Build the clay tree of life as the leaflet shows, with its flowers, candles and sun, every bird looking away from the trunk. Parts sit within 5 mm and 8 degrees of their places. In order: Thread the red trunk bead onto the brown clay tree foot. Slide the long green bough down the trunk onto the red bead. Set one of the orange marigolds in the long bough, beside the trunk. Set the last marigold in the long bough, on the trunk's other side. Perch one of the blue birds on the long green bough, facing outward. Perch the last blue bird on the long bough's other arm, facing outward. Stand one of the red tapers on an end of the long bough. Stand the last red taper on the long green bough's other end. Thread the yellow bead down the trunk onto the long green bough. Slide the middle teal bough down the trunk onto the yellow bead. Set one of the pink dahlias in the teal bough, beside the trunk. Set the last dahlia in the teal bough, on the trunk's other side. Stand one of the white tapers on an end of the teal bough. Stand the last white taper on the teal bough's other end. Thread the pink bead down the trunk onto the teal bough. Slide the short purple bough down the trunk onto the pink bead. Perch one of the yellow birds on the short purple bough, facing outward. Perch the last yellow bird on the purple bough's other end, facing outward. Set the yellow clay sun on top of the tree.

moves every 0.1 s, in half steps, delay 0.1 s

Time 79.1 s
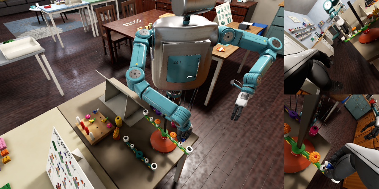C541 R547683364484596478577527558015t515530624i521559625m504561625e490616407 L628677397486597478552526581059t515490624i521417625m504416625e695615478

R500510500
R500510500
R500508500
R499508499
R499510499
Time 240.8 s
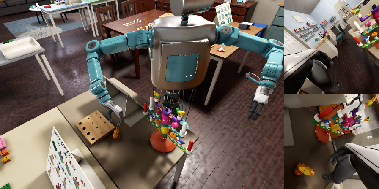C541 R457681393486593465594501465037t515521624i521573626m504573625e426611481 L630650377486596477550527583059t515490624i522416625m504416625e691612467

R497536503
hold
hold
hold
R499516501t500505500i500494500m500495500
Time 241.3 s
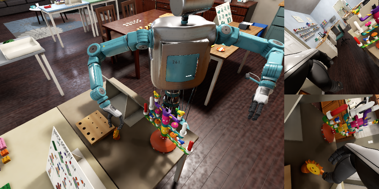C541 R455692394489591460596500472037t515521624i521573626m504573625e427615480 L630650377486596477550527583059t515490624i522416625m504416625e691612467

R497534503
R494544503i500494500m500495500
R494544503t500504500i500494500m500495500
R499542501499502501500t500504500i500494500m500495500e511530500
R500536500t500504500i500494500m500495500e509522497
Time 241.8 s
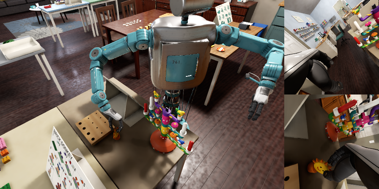C541 R454702395489591460596500472023t516527624i521564626m505566625e429622480 L630650377486596477550527583059t515490624i522416625m504416625e691612467

R500526500t500504500i500494500m500495500
R500518500t499504500i500498500m500495500
Rt499504500m500495500
Rt500505500m500495500
R500500500t500501499i500497499m500499499
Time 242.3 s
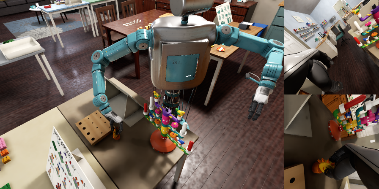C541 R454707395488590459596500472012t515532625i521560626m505559626e431626480 L630650377486596477550527583059t515490624i522416625m504416625e691612467

Rt501507498i500493498m500497498
Rt501514495i499488496m500495497
Rt502520493i499487495m500494497
R500500500
Rm500494497
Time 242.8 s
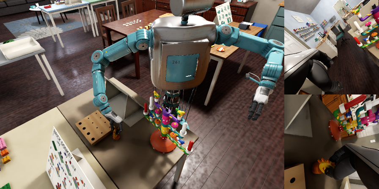C541 R454707395488591459596500472009t515534624i521557625m504558625e431626480 L630650377486596477550527583059t515490624i522416625m504416625e691612467

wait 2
R503470500
R506436500500498500500
R518408499500490500500
R534392497500482500500
R547386496501478499500
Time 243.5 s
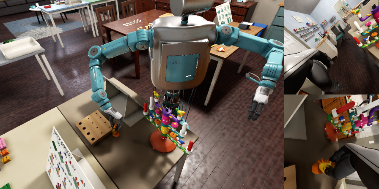C541 R456695395489590459597500474009t515534624i521557625m504558625e427617480 L630650377486596477550527583059t515490624i522416625m504416625e691612467

R552388496501476499500
R555390493500476500500
R559392492500476500500
R564396494500474500500
R567398494500474500500
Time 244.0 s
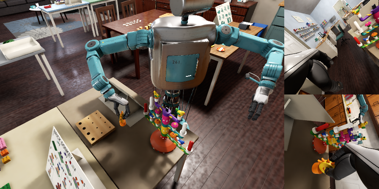C541 R470666393498591458600500495009t515534624i521557625m504558625e425608478 L630650377486596477550527583059t515490624i522416625m504416625e691612467

R571400492500474500500
R574404492500472500500
R576410492501470499500
R579414492501470499500e520416429
R584418491499470499500e530416431
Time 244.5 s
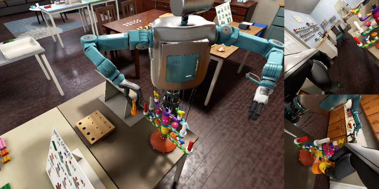C541 R489640391508591459598501520009t515534624i521557625m504558625e426592464 L630650377486596477550527583059t515490624i522416625m504416625e691612467

R589424491499468499500e540422427
R592432488500466500500e550424426
R596446490501464499500
R599472490500462497500
R593498490499466499500
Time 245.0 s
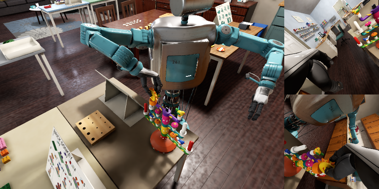C541 R514621389520591463587501549009t515534624i521557625m504558625e437572444 L630650377486596477550527583059t515490624i522416625m504416625e691612467

R564528494500478500500
R533542496
R510532499
hold
hold
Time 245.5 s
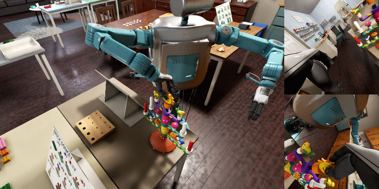C541 R529626387526591468578500563009t515534624i521557625m504558625e448569431 L630650377486596477550527583059t515490624i522416625m504416625e691612467

hold
hold
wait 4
R501500499
R501502499500498503500
R503506500501498504500t501518493i499487495m500494498
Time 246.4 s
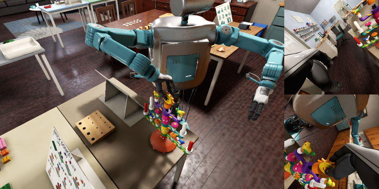C541 R528627387526591467578500563009t515534624i521557625m504558625e447569431 L630650377486596477550527583059t515490624i522416625m504416625e691612467

R503510500501498504500
R503510500501498504500
R503510500
R501510499
R500510500
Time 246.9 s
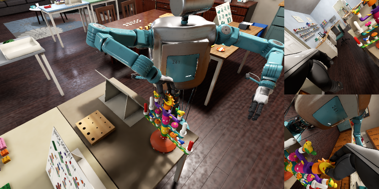C541 R529629387524592469577502564009t515534624i520557625m504558625e449569429 L630650377486596477550527583059t515490624i522416625m504416625e691612467

R500510500
R500510500
R500510500
R500510500
R500510500
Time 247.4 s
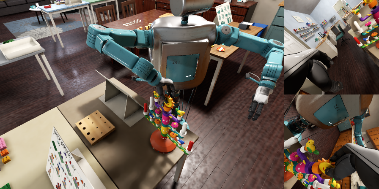C541 R529632387523592469577502564009t515534624i520557625m504558625e449570429 L630650377486596477550527583059t515490624i522416625m504416625e691612467

R500510500
R500510500
R500510500
R500510500
R500506500
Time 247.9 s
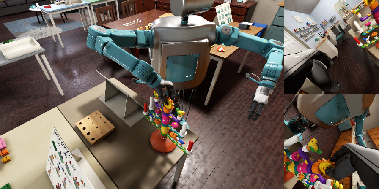C541 R529635387524592469577502564009t515534624i520557625m504558625e449571428 L630650377486596477550527583059t515490624i522416625m504416625e691612467

R500504500
R500504500
hold
R500500500
hold
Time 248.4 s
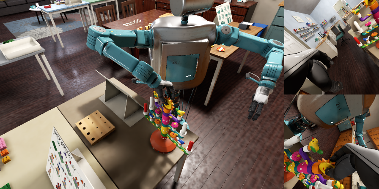C541 R529635387524592469577502564009t514534623i520557625m504558625e449571428 L630650377486596477550527583059t515490624i522416625m504416625e691612467

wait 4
Rt500509498i500494498m500497499
R501498499t499500500i500499500m500499500
Rt500499500i500501500m500501500
R499494499t500499500i500502500m500502500
R500482500t500499500i500502500m500503500
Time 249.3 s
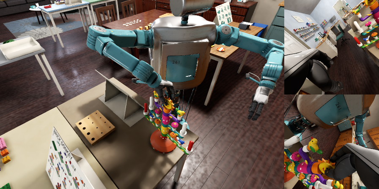C541 R529635387523592469577502564012t514531624i520559626m504559626e449571428 L630650377486596477550527583059t515490624i522416625m504416625e691612467

R497468503t500498500i500503500m500503500
R481456513t501492500i500510500m500510500
R460448525t501487500i500514500m500514500
R435448547t501483500i501517500m500517500
R419454566t500482500i501518500m501517500
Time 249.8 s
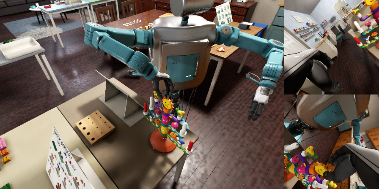C541 R525626389524592468577502564030t515524624i520569626m503569626e446569433 L630650377486596477550527583059t515490624i522416625m504416625e691612467

R423458576t500482500i501518500m501517500
R438462574t500489500
R461466560
R480472542
R493484524
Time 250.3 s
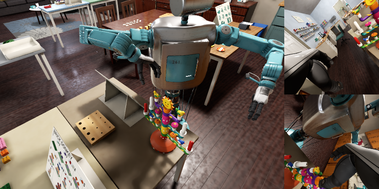C541 R508615407524592468577502564074t515502624i521591626m504591626e431577454 L630650377486596477550527583059t515490624i522416625m504416625e691612467

hold
hold
hold
hold
hold
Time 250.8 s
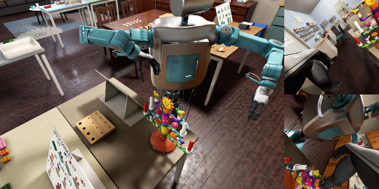C541 R508613410524592469577502564075t515502624i521592626m504591626e430577456 L630650377486596477550527583059t515490624i522416625m504416625e691612467

hold
hold
hold
hold
hold
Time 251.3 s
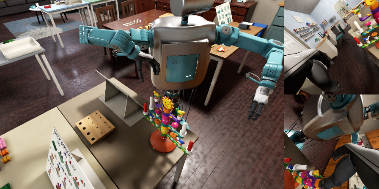C541 R508613410524592469577502564075t515502624i521592626m504591626e430577456 L630650377486596477550527583059t515490624i522416625m504416625e691612467

done
